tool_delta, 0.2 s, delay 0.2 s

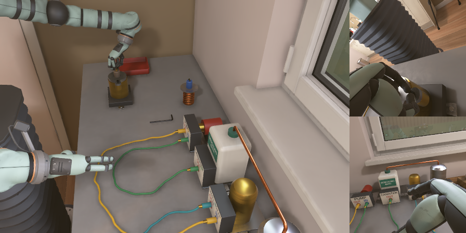R -191 506 469, 21 61 76, 97 -2 -25, 81, tips 13 -10 103, 18 89 104, 3 90 105. L -242 637 1104, 0 100 1, 57 -1 82, 0, tips 15 -31 90, 15 -48 92, 6 -37 54. Base. Camera 751, 1 63 78, 100 -1 0

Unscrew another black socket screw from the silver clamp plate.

R501499500500500500500 L502502502501500389500t501487493i503514491m500500499 B500500500
